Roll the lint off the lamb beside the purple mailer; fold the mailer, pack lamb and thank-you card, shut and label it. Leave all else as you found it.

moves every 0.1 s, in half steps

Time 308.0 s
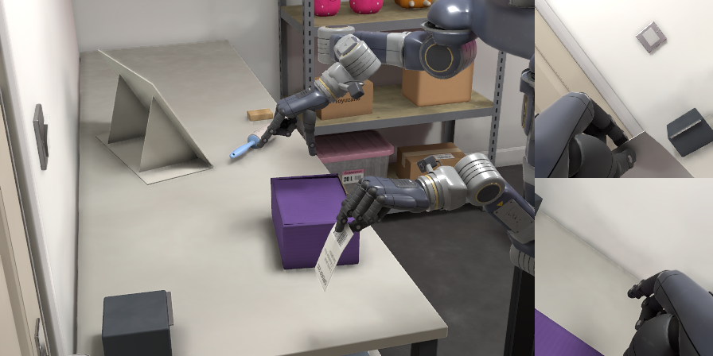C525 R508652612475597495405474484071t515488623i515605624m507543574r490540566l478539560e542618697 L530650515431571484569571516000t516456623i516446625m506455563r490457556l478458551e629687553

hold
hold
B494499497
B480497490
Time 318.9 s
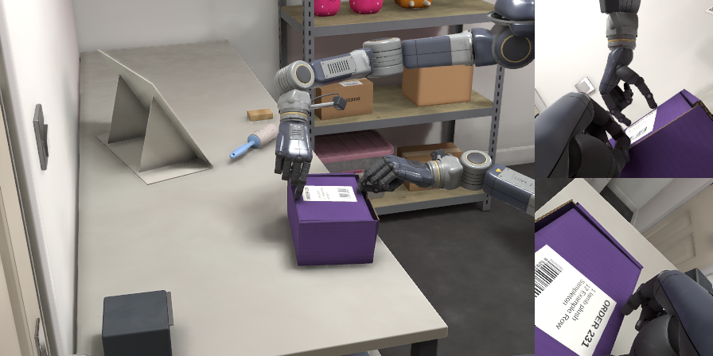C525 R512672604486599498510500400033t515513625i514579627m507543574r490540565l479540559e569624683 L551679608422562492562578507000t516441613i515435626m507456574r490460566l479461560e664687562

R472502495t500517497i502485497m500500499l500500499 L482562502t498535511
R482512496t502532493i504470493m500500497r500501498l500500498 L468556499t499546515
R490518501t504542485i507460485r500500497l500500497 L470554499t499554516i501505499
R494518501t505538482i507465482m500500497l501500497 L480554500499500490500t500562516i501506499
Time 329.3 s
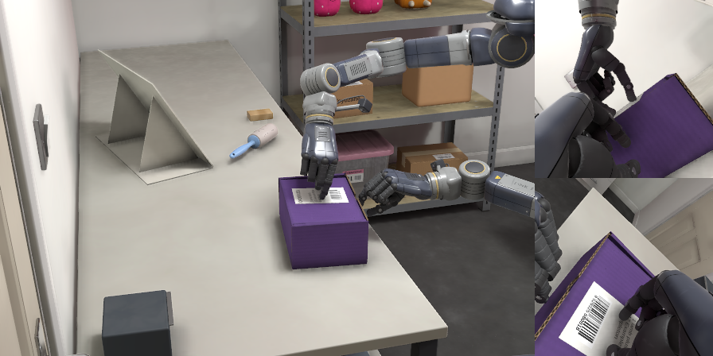C525 R526674605485599498509500400017t513525625i515570626m506543574r490540566l479539559e573626694 L551687608426567493567574506007t515469624i515438625m507456574r490460566l479461560e668685564

R544512504i501500500
R544512504t504499500
R544510504e510500521
R538506504t504499500
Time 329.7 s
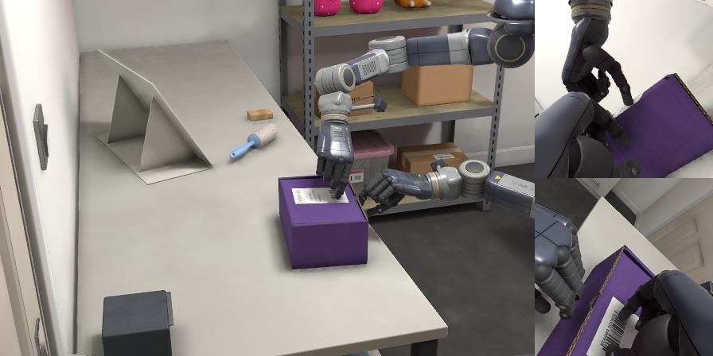C525 R535674606485599499509500400017t515524624i515570625m506543574r490540566l479539559e575627698 L551687608426567493567574506007t515469624i515438625m507456574r490460566l479461560e668685564

R528496503t504499500
R518482502
R508466499t499500500i499500500
R504464498t498500500
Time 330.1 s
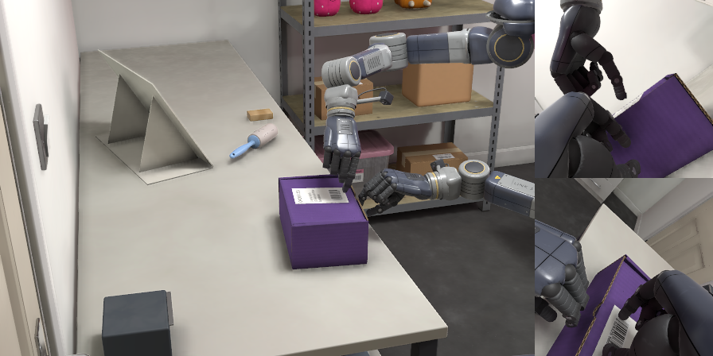C525 R538669606486599499509500400018t517524624i516570625m506543574r490540566l479539559e576625700 L551687608426567493567574506007t515469624i515438625m507456574r490460566l479461560e668685564

hold
R502494498
Rt499500500
hold
hold
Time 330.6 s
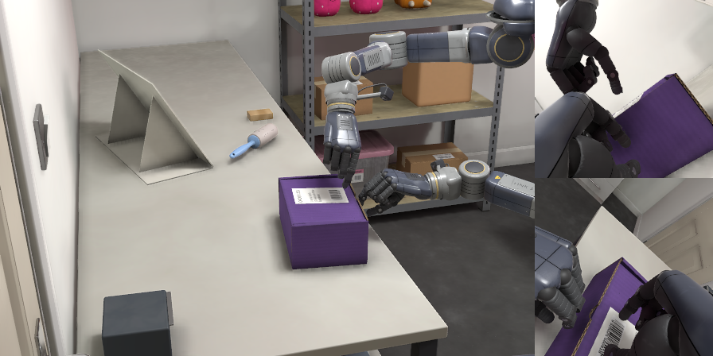C525 R538668606486599499509500400018t515524624i515570625m506543574r490540566l479539559e575624700 L551687608426567493567574506007t515469624i515438625m507456574r490460566l479461560e668685564

R494472525500502500500t500498500i500502500 L520474496t500504500i499496500
R483448549498508502500t500489500i500511500e517476536 L535452491t500512500i499487500
R489452553496516502500t500481500i500519500e524478545 L532452483500498496500t500520500i499480500
R500470546494524501500e530490547 L519462472501498494500t500519500i500481500
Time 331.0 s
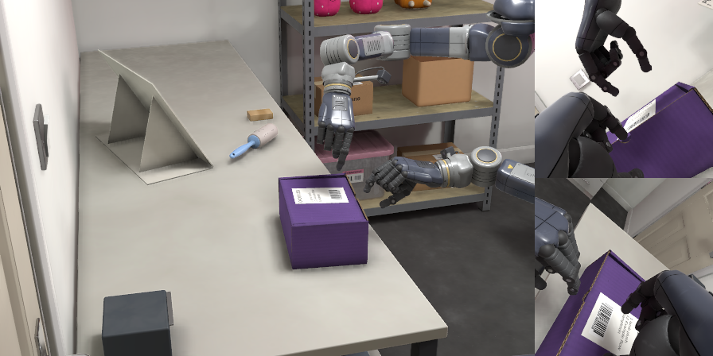C525 R536659616485599498500498400037t515511625i515583626m506543574r490540566l479539559e579620706 L557678605428569493568573507028t515482624i515423625m507456574r490460566l479461560e674683566

R502484540492532503500e537498552 L508470461501500494500t500512500
R506492537492534503500e539496550 L502474456501500494500
R509494535492536503500e542498548 L502476456501500494500i500499500
R509492535492536503500e540498542 L502476456501500492500i500501500
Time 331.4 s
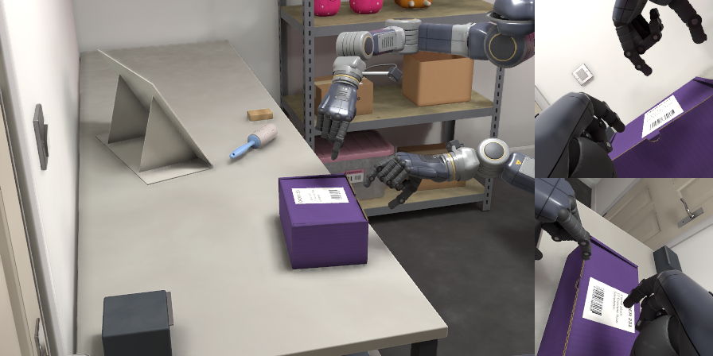C525 R536658624482598496474491404047t515505624i515589626m506543574r490540566l479539559e587619717 L557673596431572493572569507040t515491624i515415625m507456574r490460566l479461560e678682568

R508492537490536503500e540494538 L502478456501500492500
R508494537490536503500e541498534 L500478454501500494500
R509494535492536503500e539498532 L500476454501500494500
R509492535492536503500 L500476454501500492500
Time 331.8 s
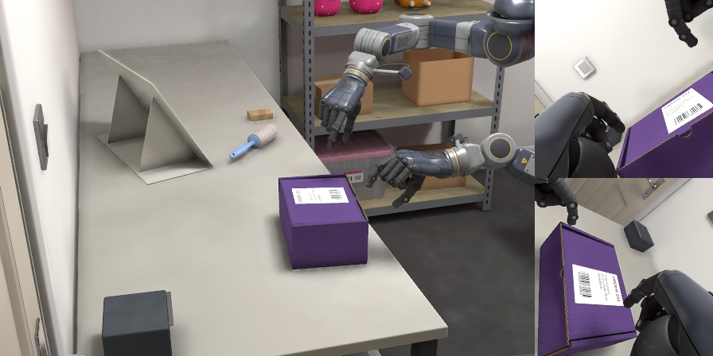C525 R538656632478597494449483416047t515505624i515589626m506543574r490540566l479539559e597618726 L557668586435576494576565507040t515491624i515416625m507456574r490460566l479461560e677682568

R509492535492536503500 L500478456501500492500
R509492535492536503500 L500476456501500492500
R511494535492536503500 L502476454501500492500
R511494535490536503500 L502476454501500494500
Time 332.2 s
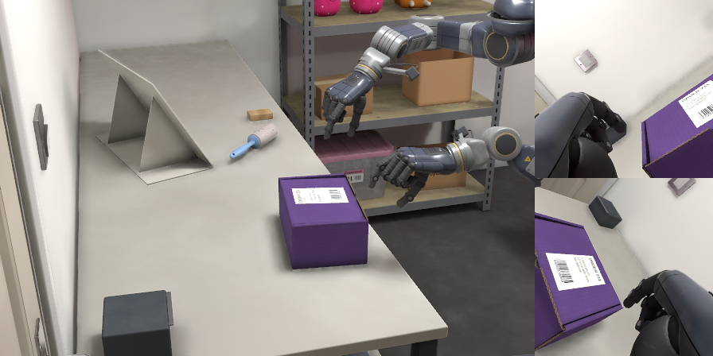C525 R539655641474596494428476434047t515505624i515589626m506543574r490540566l479539559e605620731 L557663576440580494579560507040t515491624i515416625m507456574r490460566l479461560e671684566

R509492535490536503500 L500476456501500494500
R509492535492536501500e525512512 L500476456501500492500
R509494535492536501500 L500478454501498492500
R509494535492536503500 L500478454501498492500
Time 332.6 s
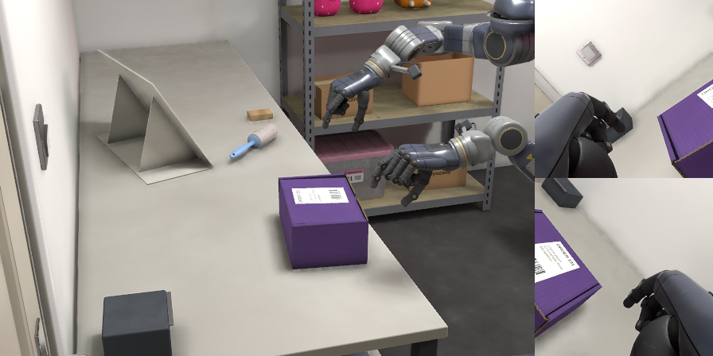C525 R541653649470595494414471458047t515505624i515589626m506543574r490540566l479539559e611625733 L557658566445583495583556508040t515491624i515416625m507456574r490460566l479461560e662686563

R509492535492536503500 L502478456501500492500
R509492535492536503500 L502476456501500494500
R509492535492536503500 L500476456501500494500
R509494533492532503500 L500478458501500492500
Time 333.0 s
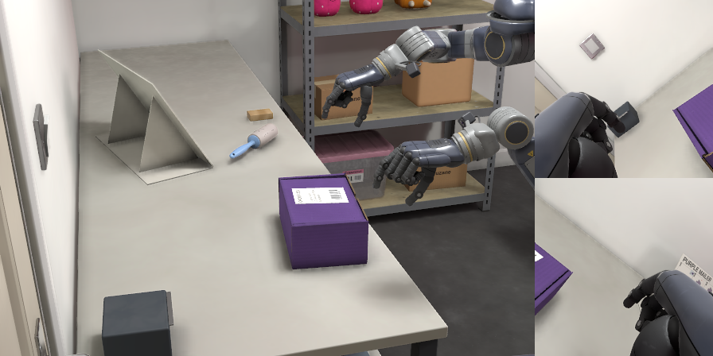C525 R542652656467594496407467482047t515505624i515589626m506543574r490540566l479539559e615630733 L557654558448586495585552508040t515491624i515416625m507456574r490460566l479461560e650687557

R506496519496520502500 L503486474
L503496490
hold
Re498492502
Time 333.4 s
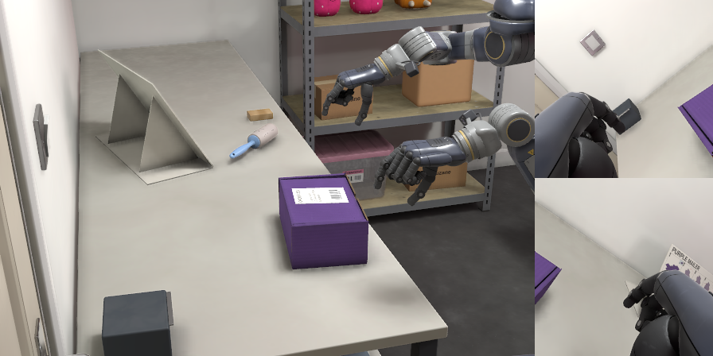C525 R542651659466594497406466491047t515505624i515589626m506543574r490540566l479539559e615632733 L557652555450587495586550508040t515491624i515416625m507456574r490460566l479461560e646687554

hold
hold
hold
hold
